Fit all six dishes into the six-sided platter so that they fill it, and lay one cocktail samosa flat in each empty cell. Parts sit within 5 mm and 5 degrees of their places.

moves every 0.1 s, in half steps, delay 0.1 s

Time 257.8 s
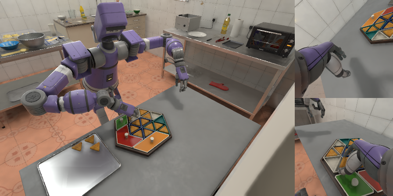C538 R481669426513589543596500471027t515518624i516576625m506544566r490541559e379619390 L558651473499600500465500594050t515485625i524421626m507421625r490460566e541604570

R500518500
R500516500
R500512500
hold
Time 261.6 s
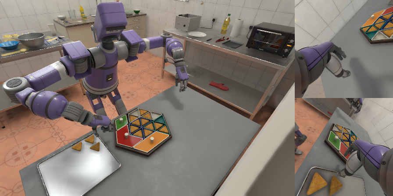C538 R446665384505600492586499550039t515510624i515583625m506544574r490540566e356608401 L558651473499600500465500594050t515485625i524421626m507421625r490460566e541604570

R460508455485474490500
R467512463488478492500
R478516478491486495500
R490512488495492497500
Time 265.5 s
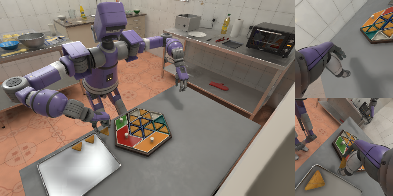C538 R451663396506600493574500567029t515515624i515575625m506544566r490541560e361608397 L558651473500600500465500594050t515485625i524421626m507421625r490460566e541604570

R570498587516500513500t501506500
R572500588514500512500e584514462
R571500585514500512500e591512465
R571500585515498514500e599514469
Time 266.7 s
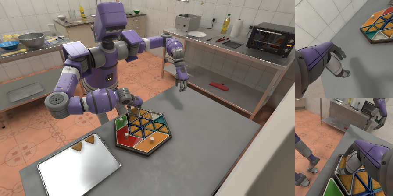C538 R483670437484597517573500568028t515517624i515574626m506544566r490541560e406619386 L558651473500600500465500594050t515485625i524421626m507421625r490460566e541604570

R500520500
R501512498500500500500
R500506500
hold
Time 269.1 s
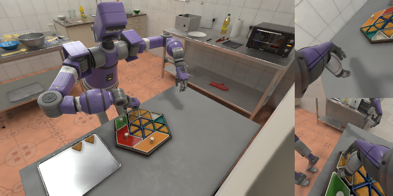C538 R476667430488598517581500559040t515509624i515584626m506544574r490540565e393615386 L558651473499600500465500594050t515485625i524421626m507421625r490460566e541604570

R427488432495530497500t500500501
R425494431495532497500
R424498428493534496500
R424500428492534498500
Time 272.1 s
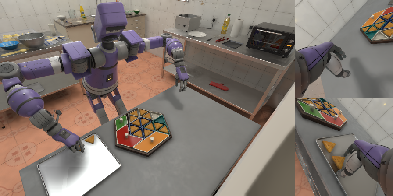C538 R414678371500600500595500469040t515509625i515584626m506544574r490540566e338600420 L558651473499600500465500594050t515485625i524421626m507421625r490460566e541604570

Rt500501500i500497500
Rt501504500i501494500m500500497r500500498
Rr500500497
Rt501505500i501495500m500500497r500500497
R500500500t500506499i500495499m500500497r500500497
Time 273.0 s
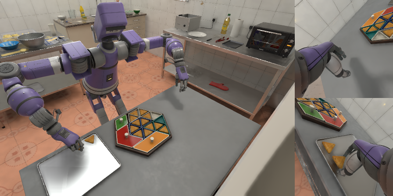C538 R414674371500600500595500468032t515514624i515578625m506544568r490541560e338600421 L558651473499600500465500594050t515485625i524421626m507421625r490460566e541604570

R565454531492500503500m500500499
R586474539491500504500
R596490544489500504500
R600498546489502504500
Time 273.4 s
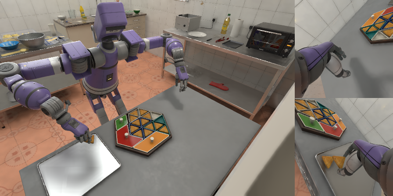C538 R429666378497600494595501468031t515515624i515577625m506544566r490541559e342601414 L558651473500600500465500594050t515485625i524421626m507421625r490460566e541604570

R601500549489502504500
R598500545488502501500t500507500i501494500
R600500546488500501500e595534427
R598500545489500504500
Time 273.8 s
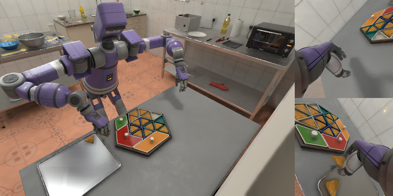C538 R451666388495599485594500467030t515516624i515576626m506544566r490541559e359609399 L558651473500600500465500594050t515485625i524421626m507421625r490460566e541604570

R600498546487502504500
R597500547489502504500
R601500549489500504500
R597502547489500504500e644526476
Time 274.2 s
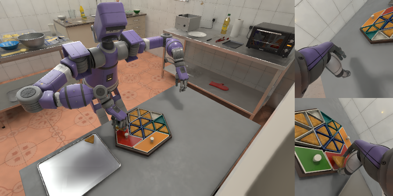C538 R472666398492597477594500466029t515516625i515576626m506544566r490541559e387617387 L558651473500600500465500594050t515485625i524421626m507421625r490460566e541604570

R599502548487500503500e646520491
R601500549487500503500e646516504
R599500548488500505500e641514518
R599500548488500505500e636506528
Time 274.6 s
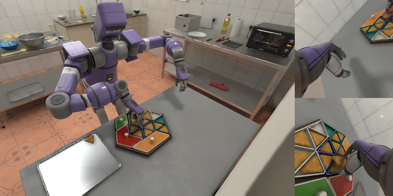C538 R493666407489594469594500466028t515517625i515576626m506544566r490541559e418620387 L558651473500600500465500594050t515485625i524421626m507421625r490460566e541604570

R601500549487500503500e628502540
R599500548487500503500e617500548
R590500543490500502500e602500551
R578502537492500503500t500506499i501492498e581498548
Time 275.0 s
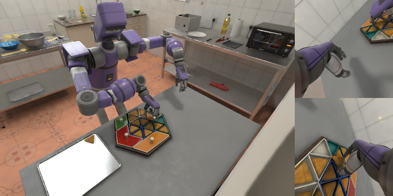C538 R515666417485591461594500465028t515517625i515575626m506544566r490541559e444620397 L558651473500600500465500594050t515485625i524421626m507421625r490460566e541604570

R548510524495500502500
R523518512
R505524503
R500524500i500495500
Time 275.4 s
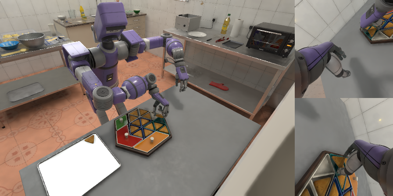C538 R524669421484589458594500465027t515517624i516574625m506544566r490541559e451622402 L558651473499600500465500594050t515485625i524421626m507421625r490460566e541604570

R500520500
R500516500
R500510500
hold
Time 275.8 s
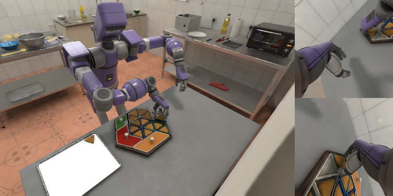C538 R524673421484589458594500465027t515517624i515574626m506544566r490541559e450624402 L558651473499600500465500594050t515485625i524421626m507421625r490460566e541604570

hold
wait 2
Rt500503500i500497500
Rt500499500i500499500
Ri500501500
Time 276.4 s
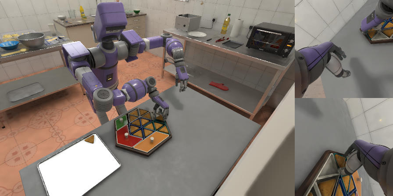C538 R524673421484589458594500465027t515517624i515575626m506544566r490541559e450624402 L558651473499600500465500594050t515485625i524421626m507421625r490460566e541604570

Rt500498500i500502500
Rt500498500i500502500
Rt500497500i500503500
Rt500494500i500509500m500500503r500499503
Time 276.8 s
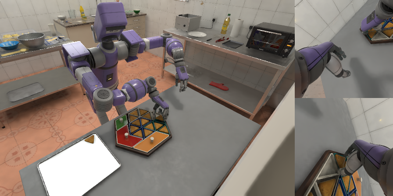C538 R524673421484589458594500465031t515514624i515576626m506544566r490541559e450624402 L558651473499600500465500594050t515485625i524421626m507421625r490460566e541604570

Ri500510499m500500505r500499505
Ri501511499m500500506r500499505
Rt501500500i501511499r500500504
Ri500501500m500500503
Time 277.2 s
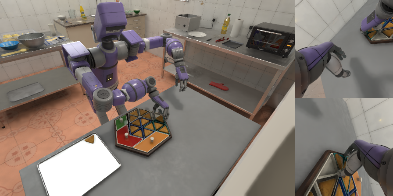C538 R524673421484589458594500465041t514509624i515587625m506543572r490540564e450624402 L558651473499600500465500594050t515485625i524421626m507421625r490460566e541604570

Rt501501500i500497501
R498494499i500496501
R495482497
R476470486503500499500
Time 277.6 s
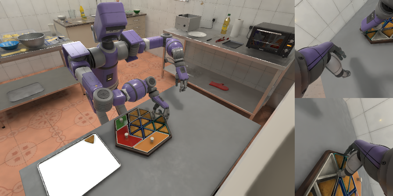C538 R524672421484589458594500465040t515510624i515585626m506543574r490541566e450623402 L558651473499600500465500594050t515485625i524421626m507421625r490460566e541604570

R450466470506500496500
R427470454511500496500e415482446
R413482445513498496500e394486444
R407490444514498494500e377492451
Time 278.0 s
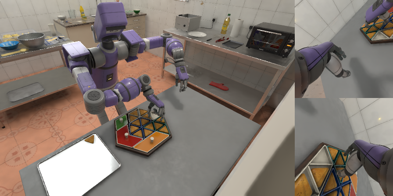C538 R512665414487592463594500466039t515510624i515584626m506543574r490541566e433620391 L558651473499600500465500594050t515485625i524421626m507421625r490460566e541604570

R403498444515500496500e367496462
R400498445515500496500e361490474
R398502449515500496500e356488488
R398500453513498496500e353482502
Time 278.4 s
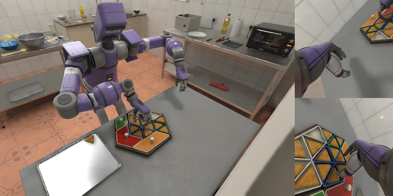C538 R490665403491596473594500466039t515510624i515584626m506543574r490541566e402618385 L558651473499600500465500594050t515485625i524421626m507421625r490460566e541604570

R396500457513498496500e354476518
R394500458513500496500
R395500460513500496500
R391500463515500496500
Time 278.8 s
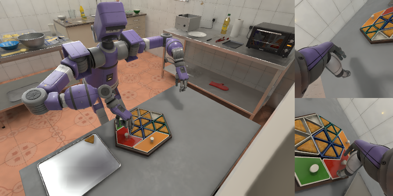C538 R468665394495598483595499467039t515510624i515584626m506543574r490541566e371612392 L558651473499600500465500594050t515485625i524421626m507421625r490460566e541604570

R389500466513500497500
R390502469513498497500
R392504470513498497500
R400512472513500497500
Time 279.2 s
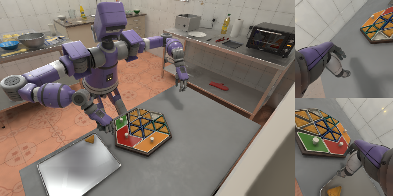C538 R445665387498600493595500469039t515510624i515584626m506543574r490541566e347604408 L558651473499600500465500594050t515485625i524421626m507421625r490460566e541604570

R408524474511500496500e448476563
R429530480508500497500
R461528489
R484524496502500501500
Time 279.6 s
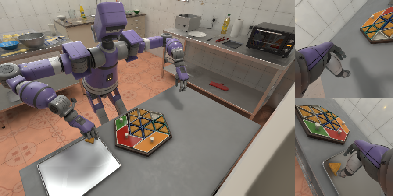C538 R428670383500600499595500468039t515510624i515584626m506543574r490541566e339600418 L558651473499600500465500594050t515485625i524421626m507421625r490460566e541604570

hold
R500502500
hold
hold
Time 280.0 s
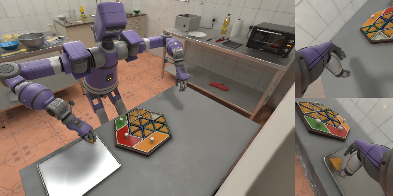C538 R427672383500600500595500468039t515510624i515584626m506543574r490541566e340600418 L558651473499600500465500594050t515485625i524421626m507421625r490460566e541604570

hold
R500506500
R500512500
R500520500
R500526500
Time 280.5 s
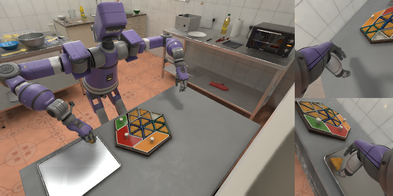C538 R427675383500600500595500468039t515510624i515584626m506543574r490541566e340600417 L558651473499600500465500594050t515485625i524421626m507421625r490460566e541604570

R500522500
R500516500
R500508500
hold
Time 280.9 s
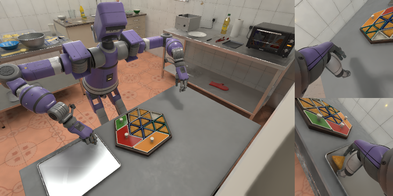C538 R427678383500600500595500468039t515510624i515584626m506543574r490541566e341601416 L558651473499600500465500594050t515485625i524421626m507421625r490460566e541604570

hold
Rt500502500i500498500
Rt500504500i500495500
Rt500504500
Rt500504500i500495500
Rt500503500i500495500
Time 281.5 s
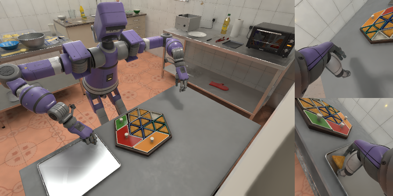C538 R427678383500600500595500468034t515513624i515581626m506543574r490541566e341601416 L558651473499600500465500594050t515485625i524421626m507421625r490460566e541604570

Rt500499500i500499500
Rt500503500i500496500m500500499
Rt500505500i500495500m500500497r500500497
Rt500507499i500494499
Ri500494499m500500497r500500497
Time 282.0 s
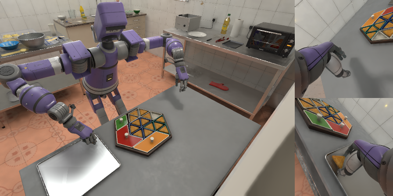C538 R427678383500600500595500468032t515515624i515579626m506544572r490541564e341601416 L558651473499600500465500594050t515485625i524421626m507421625r490460566e541604570

R500500500i501494499m500500497r500500497
R502490501m500500497
R505474503500498500500i501494500m500500497r500501498
R516454508497494501500
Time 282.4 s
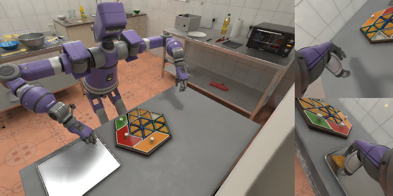C538 R427677383500600500595500469030t515516624i515578625m506544568r490541561e340600417 L558651473499600500465500594050t515485625i524421626m507421625r490460566e541604570

R531442518496490503500
R553446529495484502500
R572458539490478502500
R582472546487474503500
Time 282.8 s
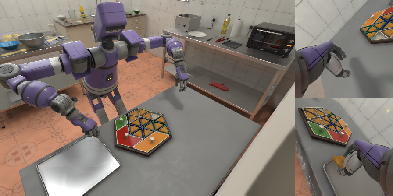C538 R435665387499600496598500478030t515516624i515577625m506544567r490542560e344602412 L558651473500600500465500594050t515485625i524421626m507421625r490460566e541604570

R589484550486472502500t500506500i500495499m500501499r500500499
R591494550487470500500
R589498550487470498500
R591500550487470498500e591530440
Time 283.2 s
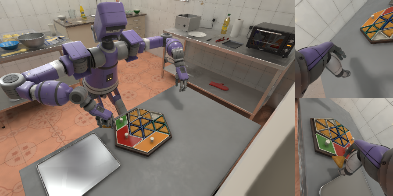C538 R455662398500599485600500499029t515517624i515577625m506544566r490542559e359609399 L558651473500600500465500594050t515485625i524421626m507421625r490460566e541604570

R592500553487470498500e604526445
R591500550486470497500e604526454
R591500550486470497500e611522462
R589502550487472495500
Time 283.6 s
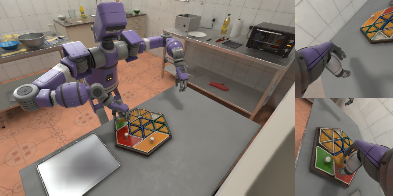C538 R475662408505597476598500522029t515517624i515577625m506545566r490542559e381614388 L558651473500600500465500594050t515485625i524421626m507421625r490460566e541604570

R590500552487472495500t501506500i501494500
R588500551488472494500
R589500550488470494500
R589502550488470492500
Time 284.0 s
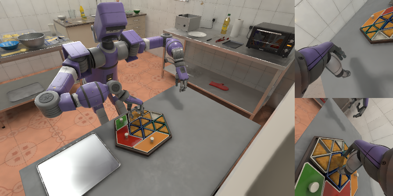C538 R495662419514594469591500542028t515518625i516576625m506545566r490542559e405618385 L558651473500600500465500594050t515485625i524421626m507421625r490460566e541604570

R587504549488472492500e592506508
R577514543490474493500
R562524536492478494500
R537528521496486496500
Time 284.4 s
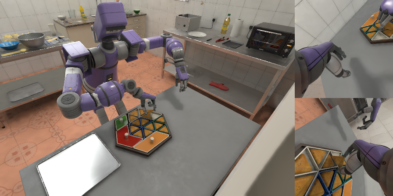C538 R513664429526590465580500560027t515518625i516576625m506545566r490542559e422621388 L558651473499600500465500594050t515485625i524421626m507421625r490460566e541604570

R515526510
R505524503
R502522501
R500522500
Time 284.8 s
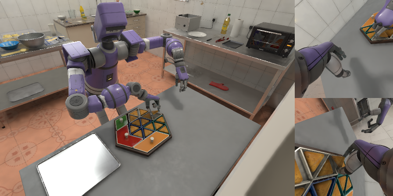C538 R517670431528589465578500563027t515518625i516576625m506545566r490542559e424624389 L558651473500600500465500594050t515485625i524421626m507421625r490460566e541604570

R498518499
R498508499
hold
hold
